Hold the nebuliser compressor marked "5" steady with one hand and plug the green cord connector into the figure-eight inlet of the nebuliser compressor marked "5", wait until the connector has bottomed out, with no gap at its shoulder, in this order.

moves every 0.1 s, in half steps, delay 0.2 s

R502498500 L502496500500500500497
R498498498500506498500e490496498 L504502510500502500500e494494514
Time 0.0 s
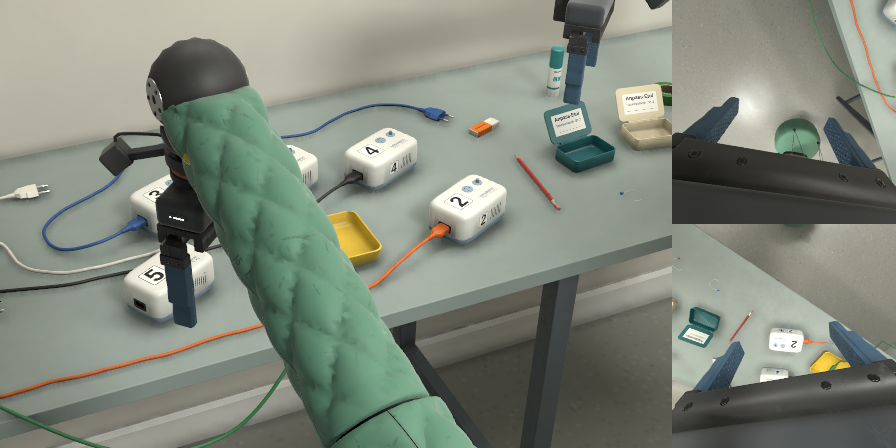C534 R586659571500600500464500407110e672641656 L474659458500600500536500593110e541654364

R492500498498514496500e490480498 L507508528500506500493e490482520
R484500496496524494500e488462498 L513514550498510502500e485470528
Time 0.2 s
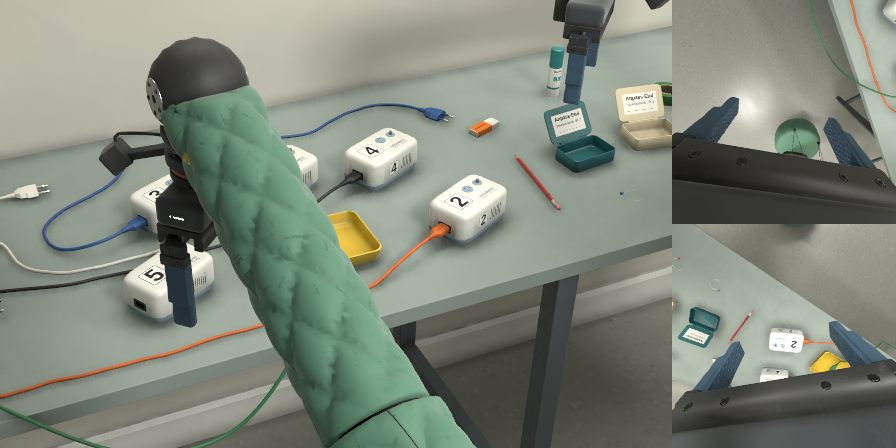C534 R586659571501600500462500407110e671641656 L474659459500600500537500593107e541653364

R480504496494534492500e484462496 L514518566498514502494e481462538
R476504493492538490500e476480491 L518524580498518502500e479454545
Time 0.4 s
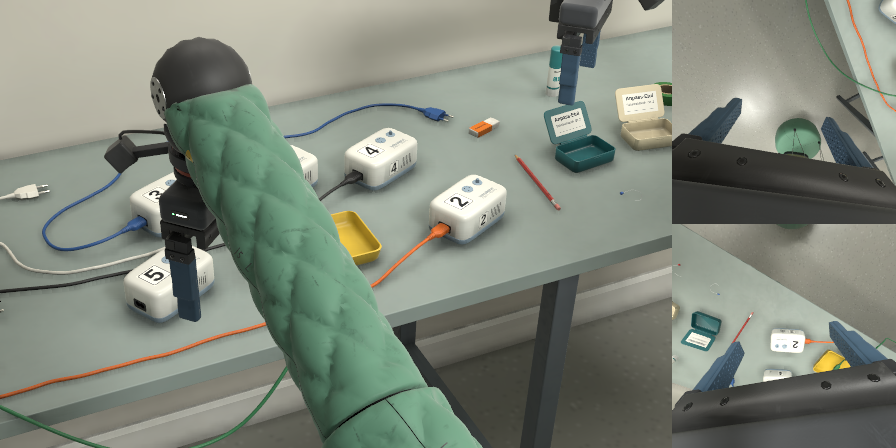C534 R584660571502600499457500410110e671639656 L474660462500600499539500592103e541652364

R476504493492540490500 L520528591498520502495e477440553
R472504493490540490500e478508493 L520530597498520502500e476454565
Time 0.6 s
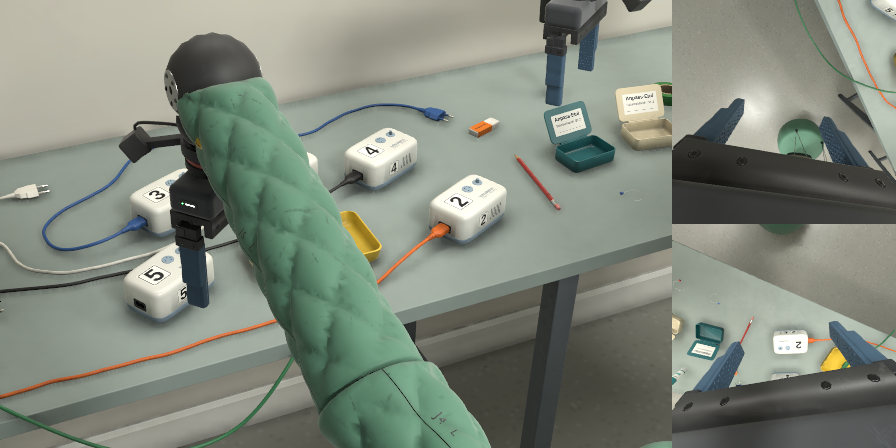C534 R582660571506600497446500416110e670634656 L476663470499600498544502590097e539648367

R472504493490540492497e474510491 L520530597498520502494e476486577
R472504491490540492500 L520532597498520502500e478508583
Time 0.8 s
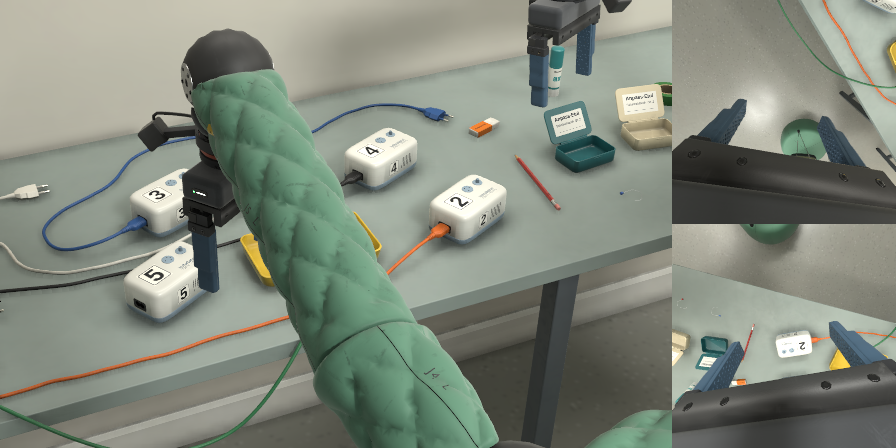C534 R579661570509599492434500425110e668633655 L478666479498600497551503586092e537642371

R472504489490542492496 L522534599498520502494e478514593
R472502489488542494500 L520530597498520504500
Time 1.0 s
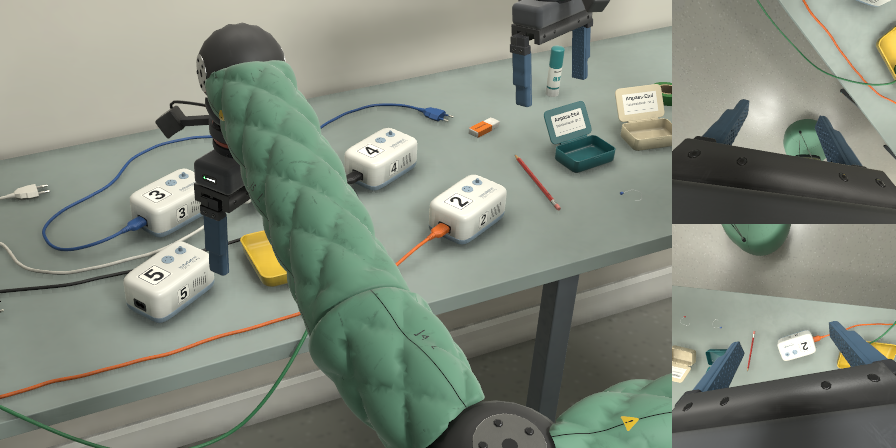C534 R576662569510599487424500435110e666634654 L480670490498600496557504582086e535639378

R472504491488540494500 L520530597498520504495
R470504491488540496500 L520530595498520504500
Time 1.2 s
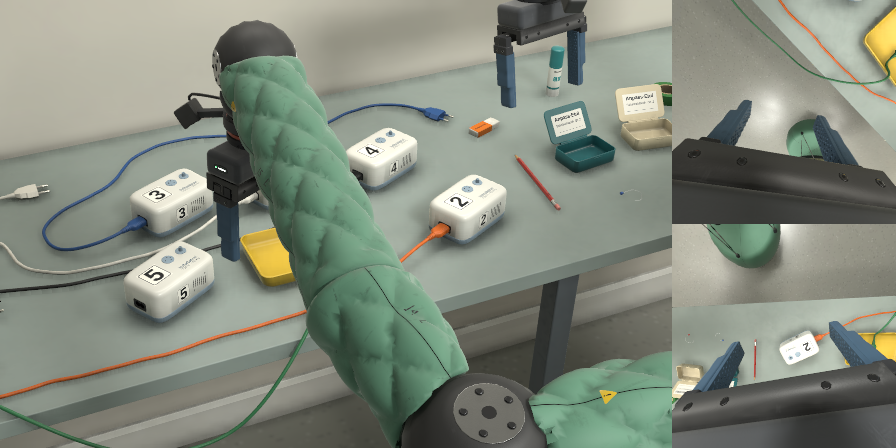C534 R572662568511598482415500448110e665634654 L482674500497600495563506578080e533640386

R468504489488540496500 L520530597498520504494
R468504489488540498500 L520532597498520504500e494514598
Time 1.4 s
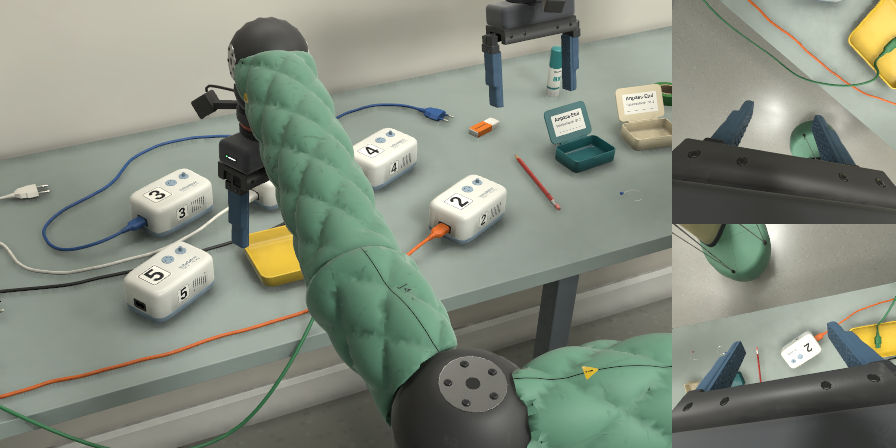C534 R569663568510597476408500461106e664635654 L484677510495600495568507573075e532641394

R468502489486540498500 L520532597498520502494e498510598
R468502489486542500500 L518530594498520502500e502512598
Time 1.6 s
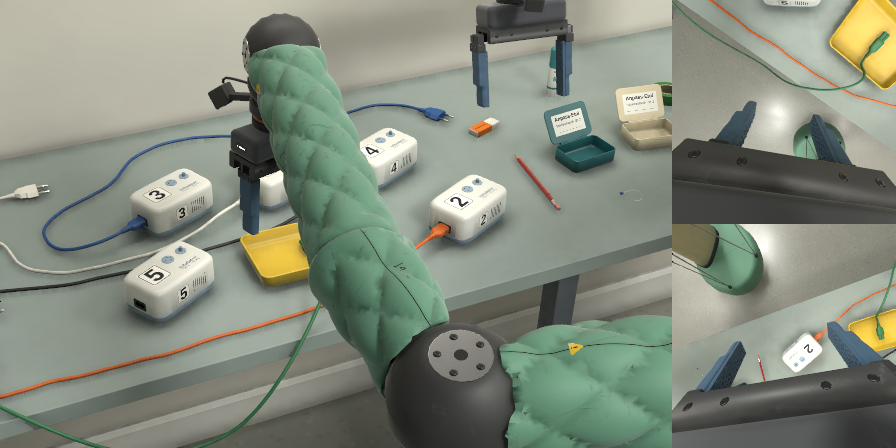C534 R566664567508595471403500475106e664637653 L486681521494600494573509568069e531642403

R466502489486542500497 L518530594498520504495e503512604
R466504489488540502500 L520532595500520504500
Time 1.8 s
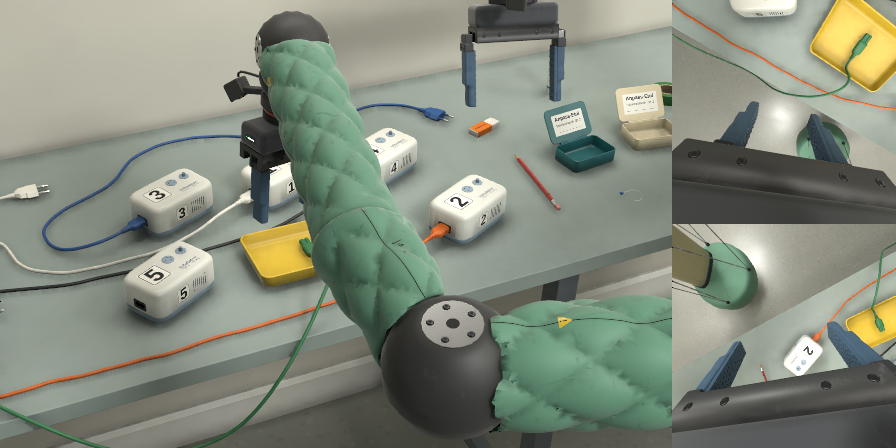C534 R562665566504594465401500490106e664638653 L487684531493600493578510562063e531643412

R466502489488540502500 L520532595500522504494
R466500491486540504500e502510500 L518538590500520504500
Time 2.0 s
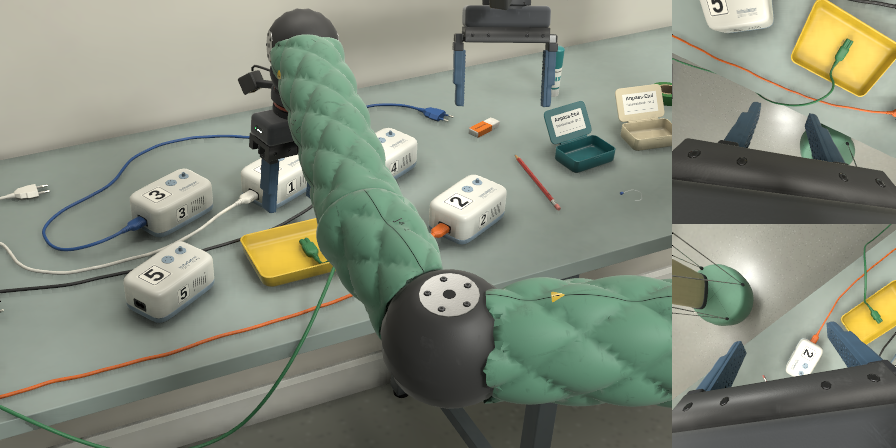C534 R558666566498592460400500505103e664639654 L489688542491599493582512556058e531643422

R466502491486542504500 L518548588500520504500
R466502493488540506500 L514554576500516504500
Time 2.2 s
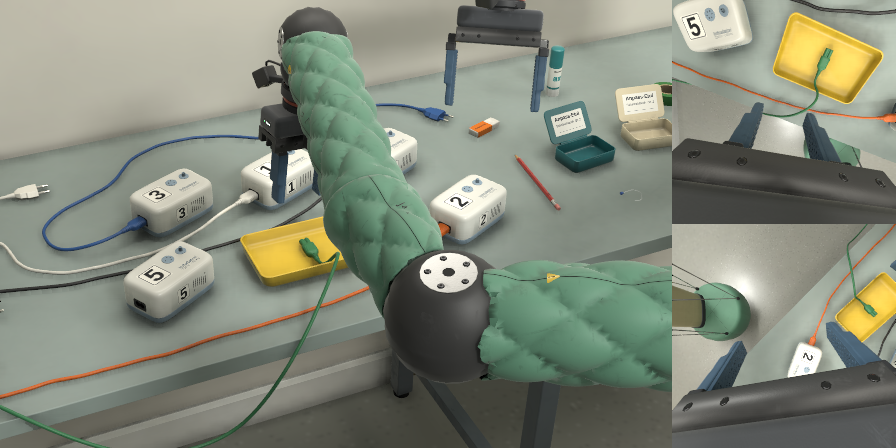C534 R554666565490589456403500523103e665641654 L492693554489599493587513548052e533646436

R464504491488540506500 L513556560500512504500
R468502491490536506500 L509548546500508502500
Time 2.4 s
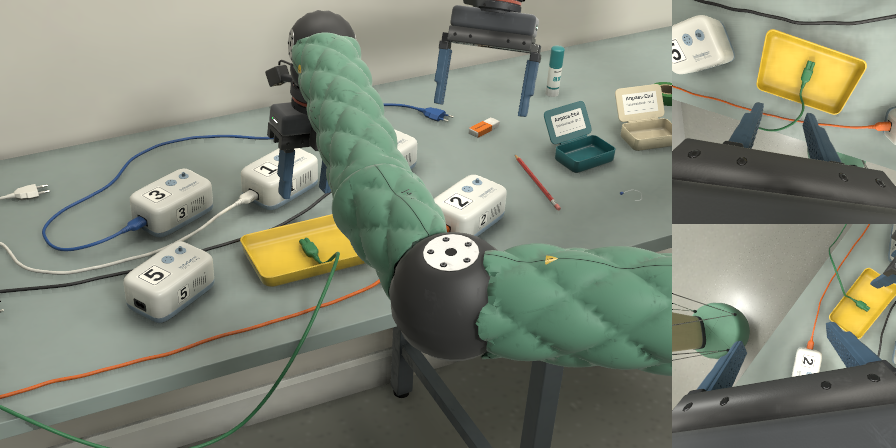C534 R551667564484587454406500534103e666641654 L493698561488599494589514543052e534647440

R476500493492530506497 L509538534500504500497e519522556
R482498496494520504497 L507526524e515512546
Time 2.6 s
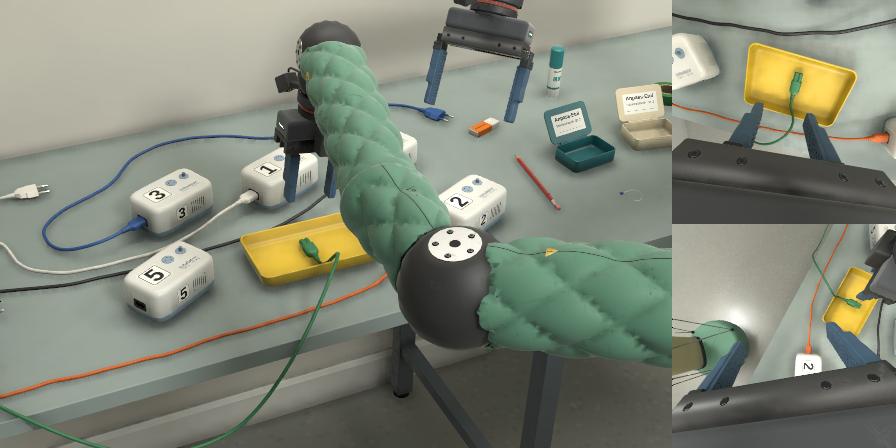C534 R547667564475585453412501548103e667642654 L494704567487599494591515540052e535650447

R490498496496512504497 L506512512502500502500e509508532
R496498496498506502500 L502504504e509514522
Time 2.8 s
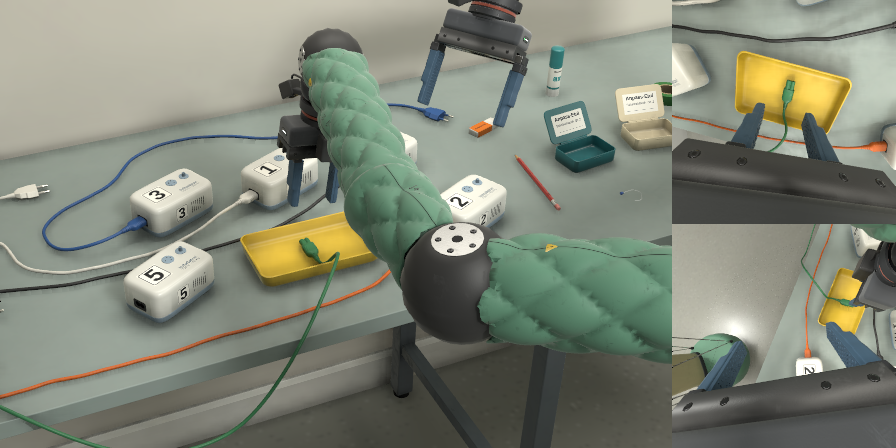C534 R545668564469583454417500556100e667642654 L495708571487599494591514539049e537651451

Le508510520
hold
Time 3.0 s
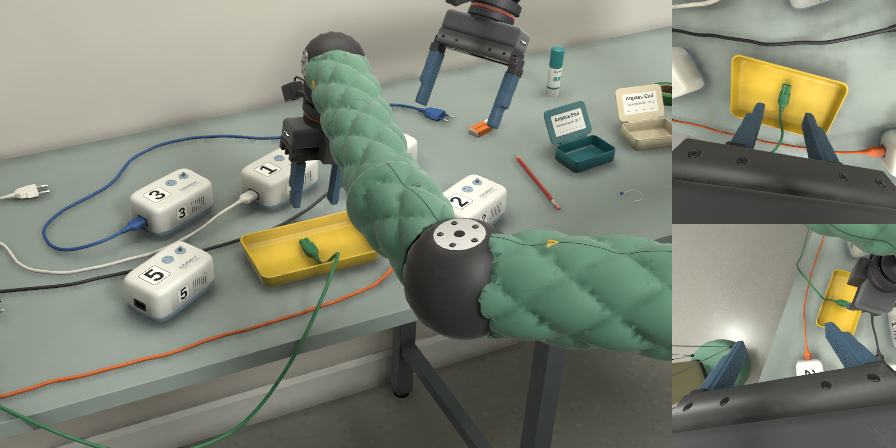C534 R544668564467582454419500559100e667643655 L495709572486599494591515539049e537651453

hold
hold
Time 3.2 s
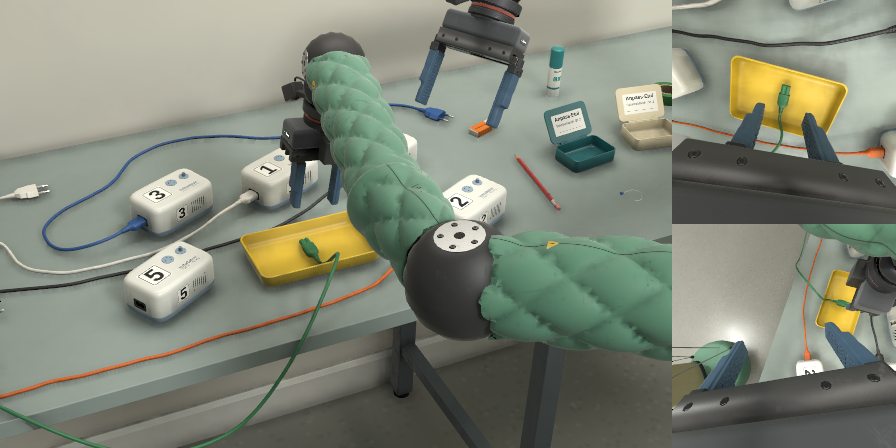C534 R543668564467582454419500559100e668643655 L495709573486599494591515539049e537652453

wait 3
R502494494 L502496496
R502494492 L502494494
L502494494
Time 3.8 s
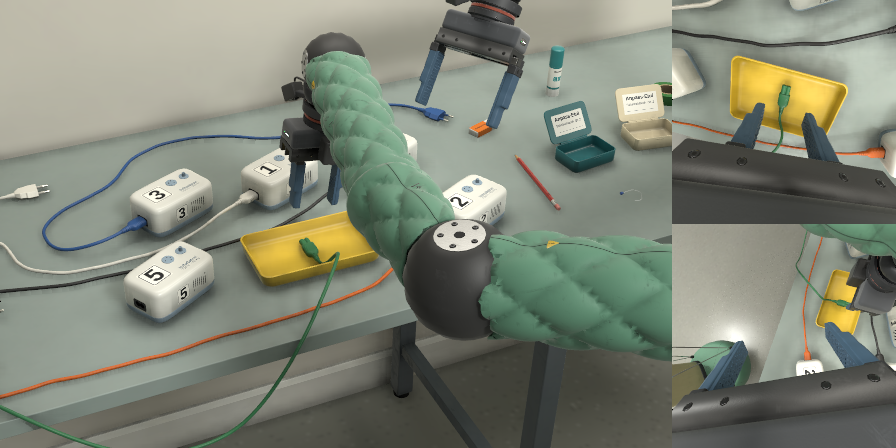C534 R543668564467582454419500559100e668643655 L495709573486599494591515539049e537652453

hold
hold
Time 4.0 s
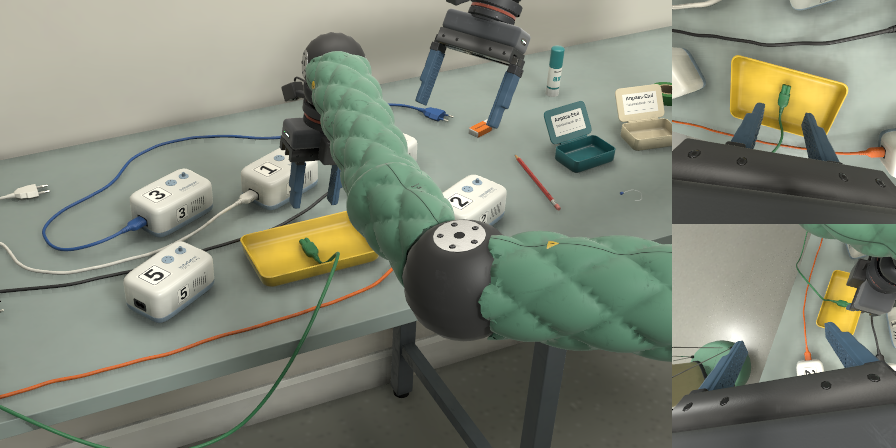C534 R544668563467582454419500559100e667643655 L495709572486599494591515539049e537652453

L502514492500500500497
L500536488500498500500
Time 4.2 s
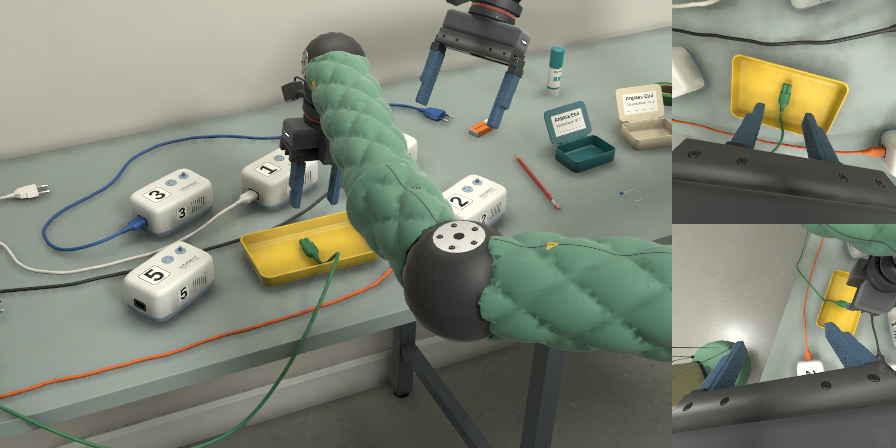C534 R544667563467582454419500559100e667643655 L495709572486599494591515539049e537652452

L498558484
L498568484500498500487
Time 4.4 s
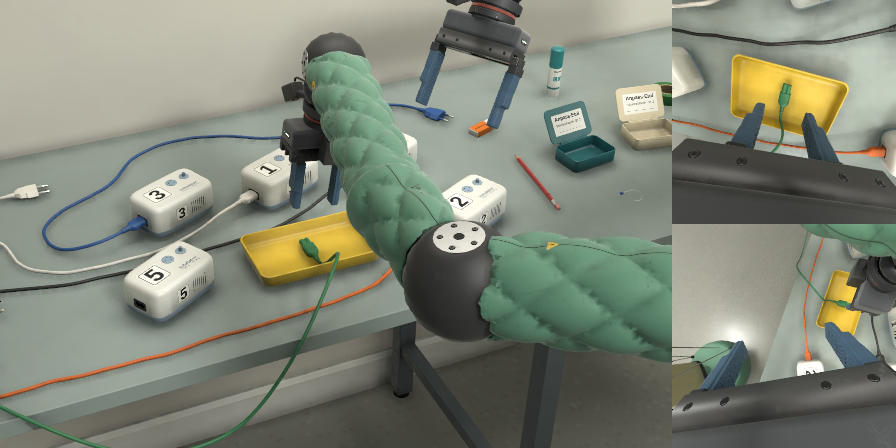C534 R544667563467582454419500559100e667643655 L495710572486599494591515539049e537652452

L498564486
L498548490
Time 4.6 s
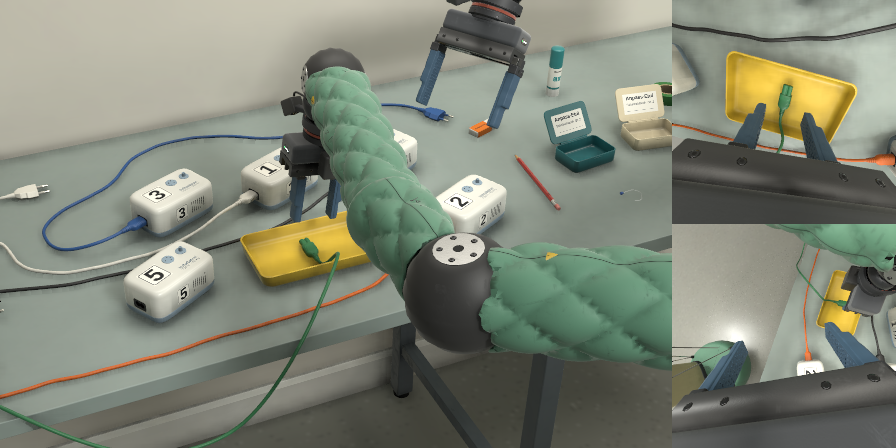C534 R544667563467582454419500559100e667643655 L495716570486599494591515540046e537656451

L500530492
L502516494
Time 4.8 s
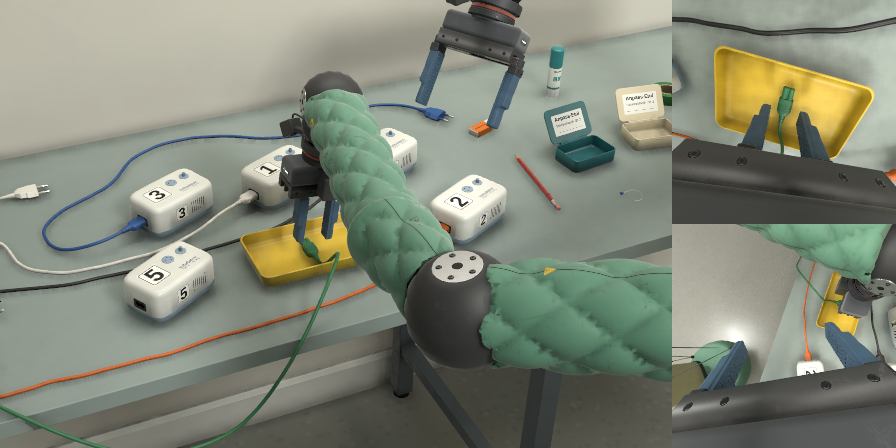C534 R543668563467582454419500559100e667643655 L494724569486599494590515540035e538660451

hold
hold
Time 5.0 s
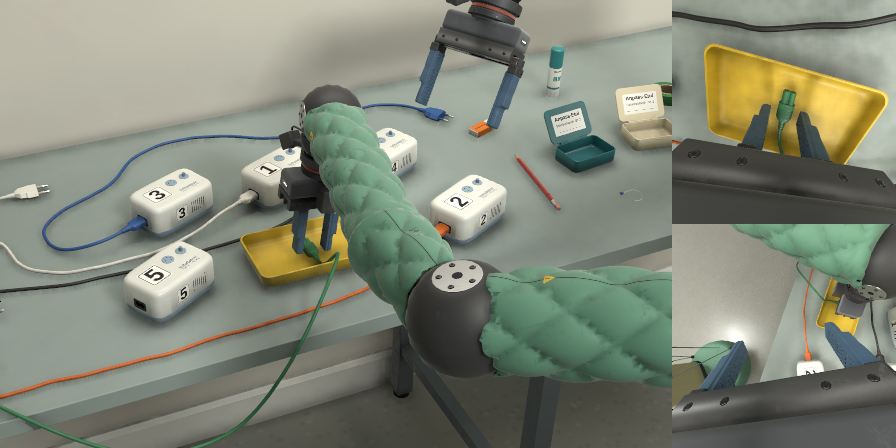C534 R544668563467582454419500559100e667643655 L494728568486599494590515540035e538662450

L502496498500500500465
hold
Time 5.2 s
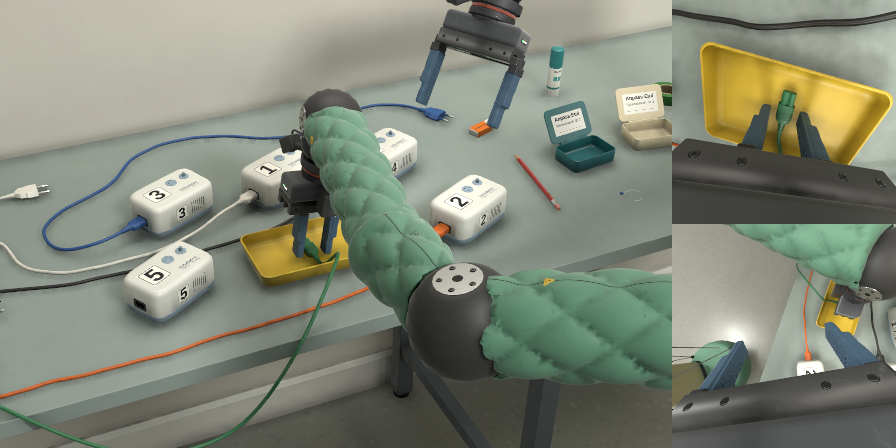C534 R544667563467582454419500559100e667643655 L494729568486599494590515540035e538663450

hold
hold
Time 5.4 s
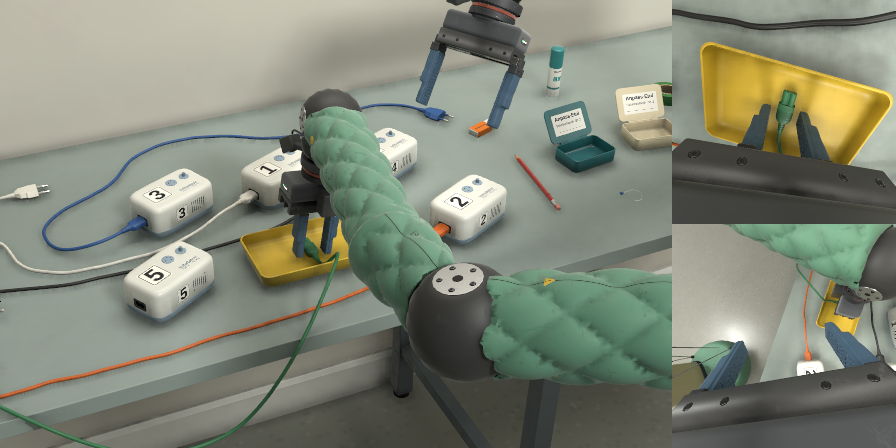C534 R544667563467582454419500559100e667643655 L494729568486599494590515540035e538663450

L500496498
L500484498e504492520
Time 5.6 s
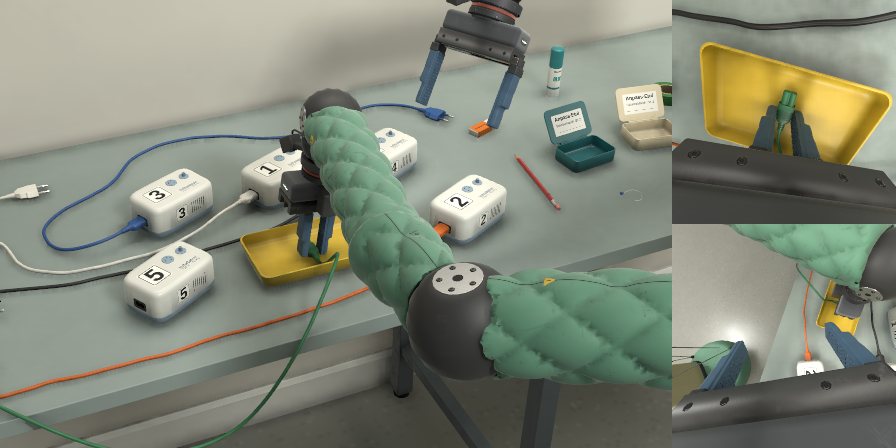C534 R544668563467582454419500559100e667643655 L494728568486599494590515540019e538662450

L502470498
L502448498
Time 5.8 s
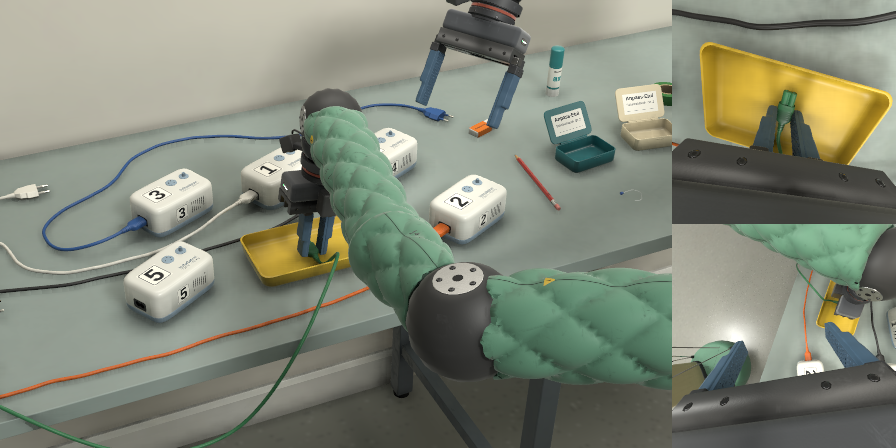C534 R544668563467582454419500559100e667643655 L494728568486599494590515540019e538662450

L502436498
L502436498
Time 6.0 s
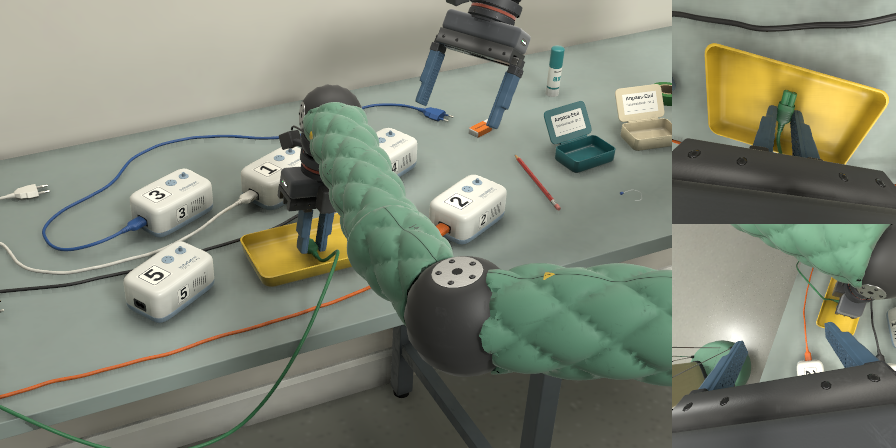C534 R544668563467582454419500559100e667643655 L494726568486599494590515540019e538660450

L502448498
L502470496
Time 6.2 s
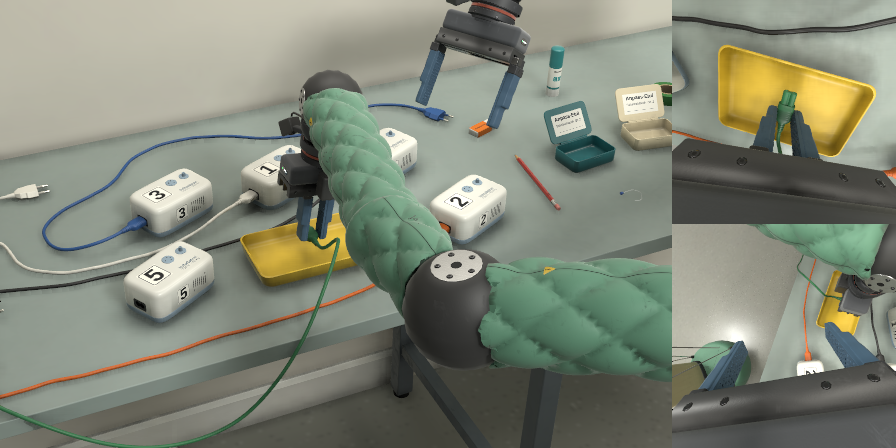C534 R544667563467582454419500559100e667643655 L494718568486599494590515540019e537656449

L500488496
hold
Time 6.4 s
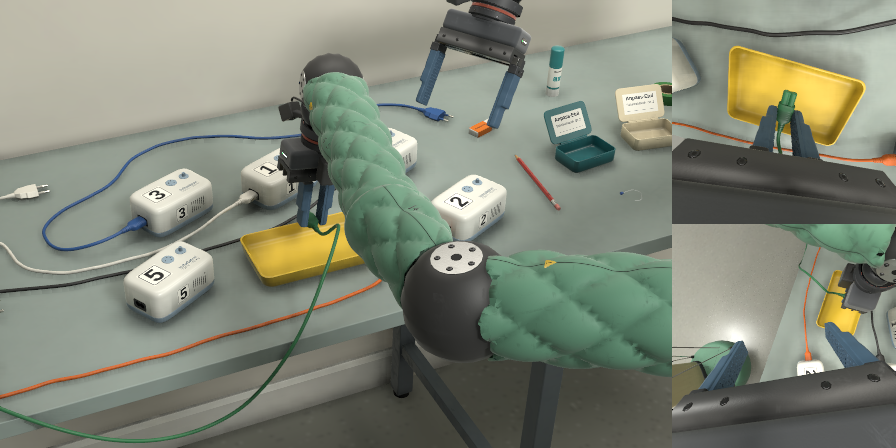C534 R544667563467582454419500559100e667643655 L494714569486599494590515540019e537655449

hold
R482502494 L488486488500508500500
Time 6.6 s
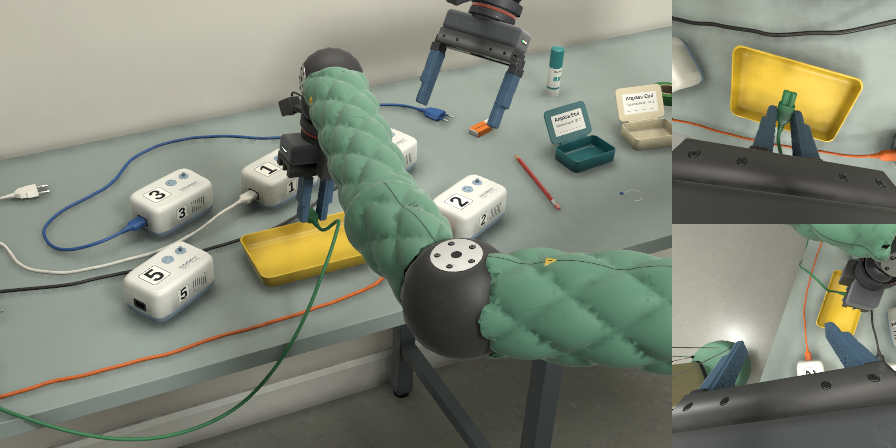C534 R544667563467582454419500559100e667643655 L494713568486599494590515540019e537655449

R460510491 L473474477500516500500
R438522488e443514477 L455468465500524500500
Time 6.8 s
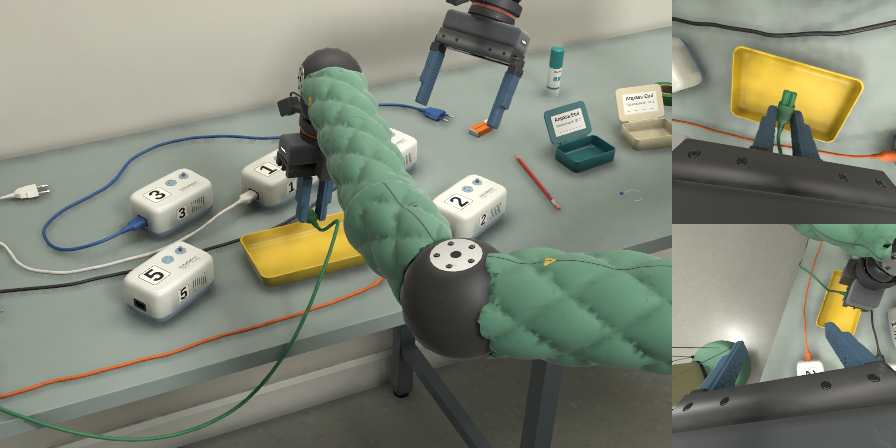C534 R543668563467582454419500559100e667643655 L494713568486599494590515540019e537655449

R424528488e433516470 L445470459500530500500
R412532486e421522462 L433472450500534502500
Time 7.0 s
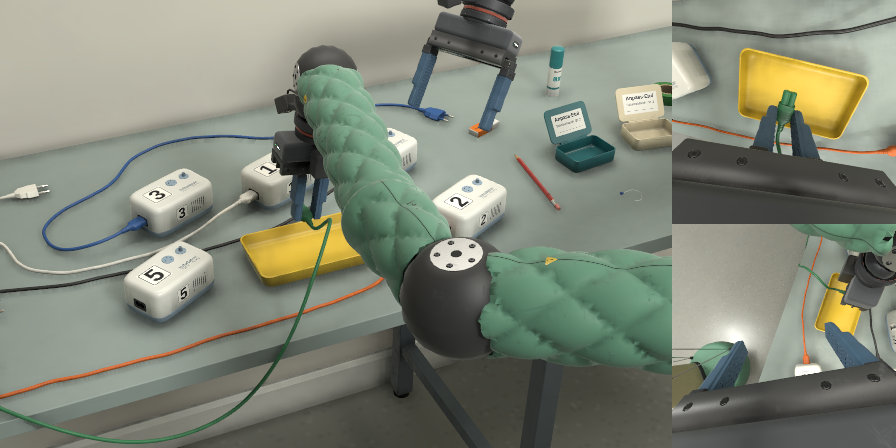C534 R539669563467582454419500559100e663644653 L491711566486599494593515535019e536653447

R404536486e415526456 L427482444500536502500
R402536486e415526452 L423490444502536502500
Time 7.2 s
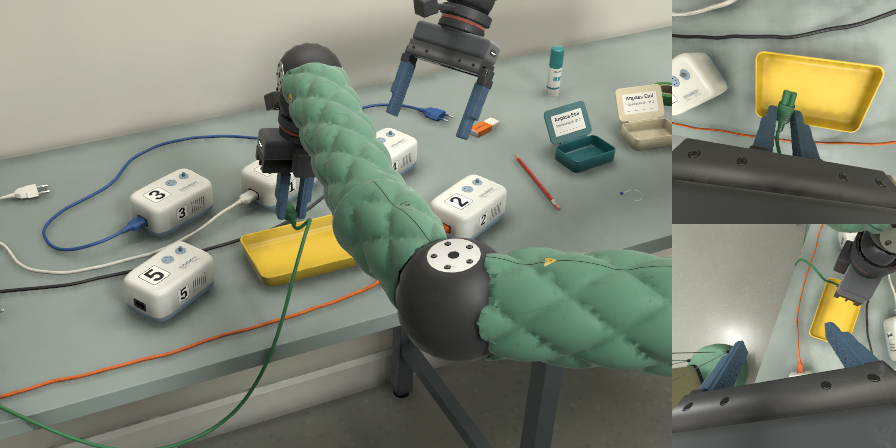C534 R531672562467582454419501559100e657645651 L485708563486599496596515525019e535651444

R400534488502502502500e413520448 L421494442500538502500
R400534488 L421494442500538502500
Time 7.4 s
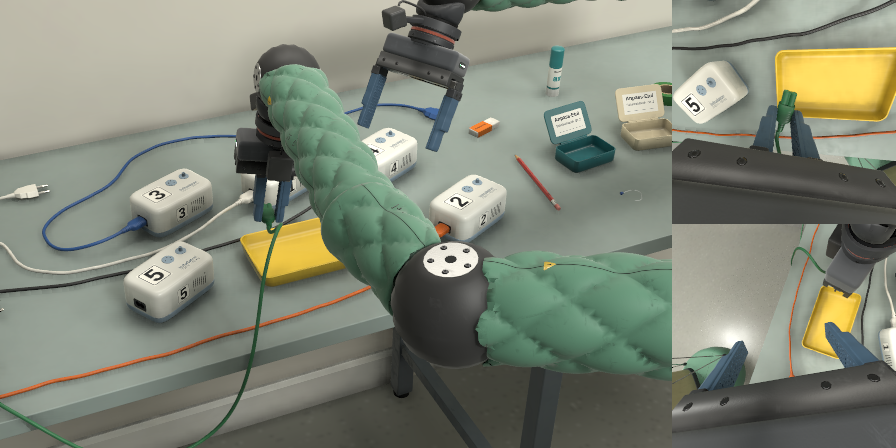C534 R521676561467582454419501559100e649647647 L477706557485599498598515512019e534649440

R400534486 L421496440500538502500e498500500
R398536485 L419494440500538502500
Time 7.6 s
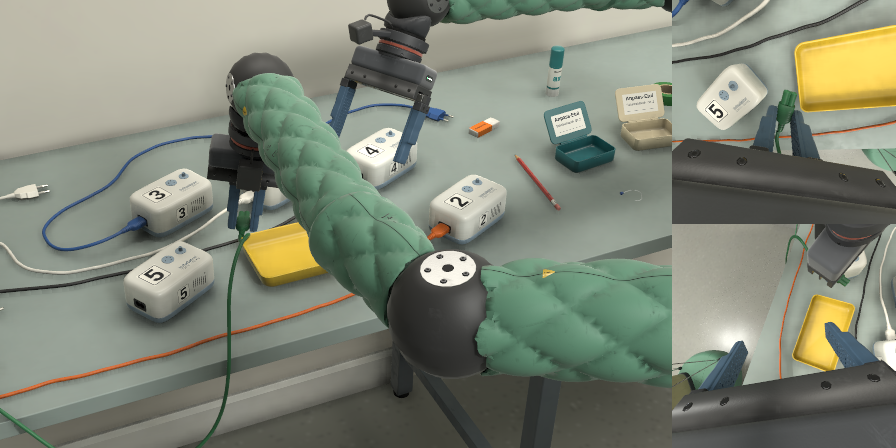C534 R508681559467583454419501559100e637649640 L467706550484599500599516494019e533649435

R398536485 L421496442500538502500
R398538485 L421498440502538500500
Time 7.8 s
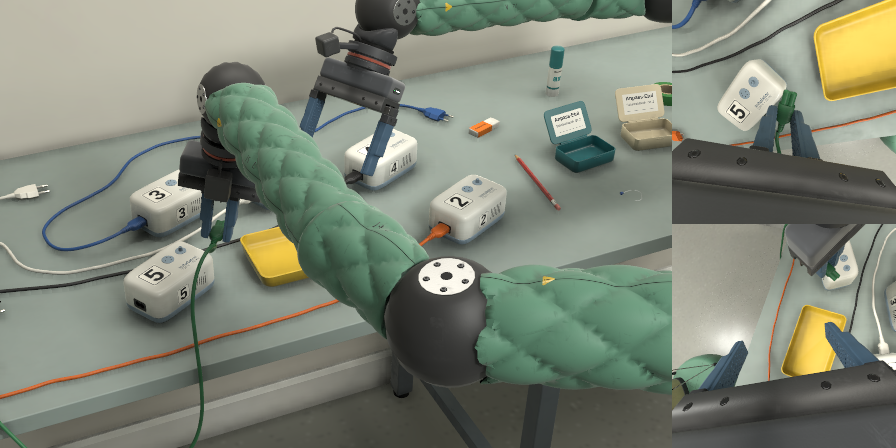C534 R500684558467583454419501559100e633650637 L460706545484599502597516484019e533648433

R398536485 L421500440502538502500
R400536486 L429498446500534502500
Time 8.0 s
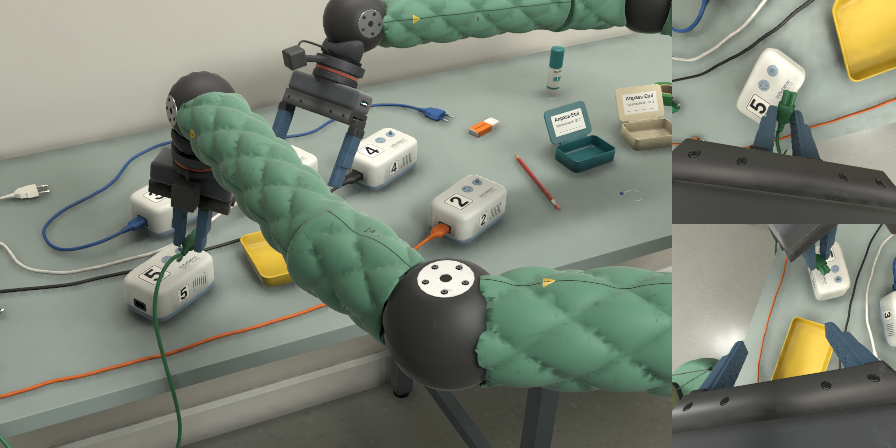C534 R486690557467583454419500559100e621653626 L449706538485599505593516467019e532648431

R402536486 L441498455500530502500
R410536488 L455498465500522502500
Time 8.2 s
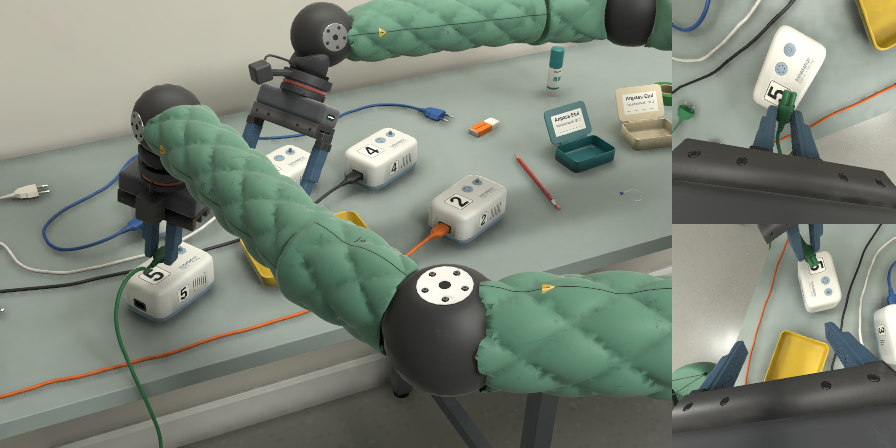C534 R478693556467583454419501559100e617653623 L443706534485599507589516458019e532648431

R420534490 L465498469500516502500
R436530492 L479498479
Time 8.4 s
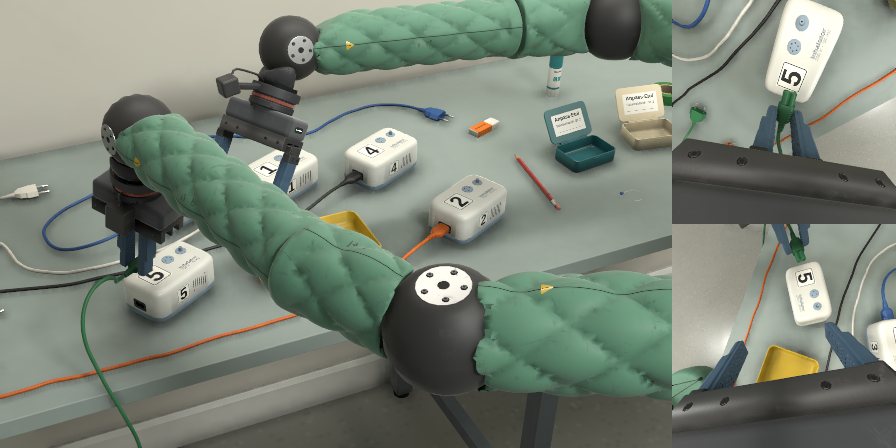C534 R467697554467583454419501559100e609655614 L436707529486599509584516448019e532648432

R452522495 L488496488
R472512497
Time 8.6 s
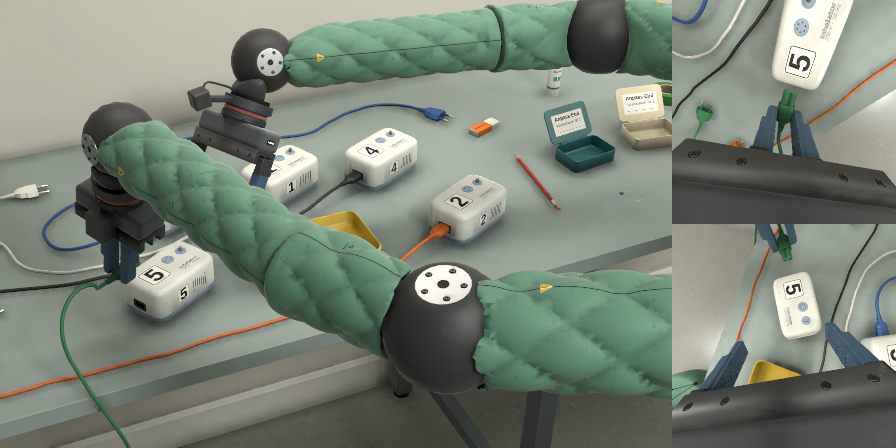C534 R458701553467583454419501559100e602656605 L431707526486599509581516443019e532648433

R488502500
R498498502
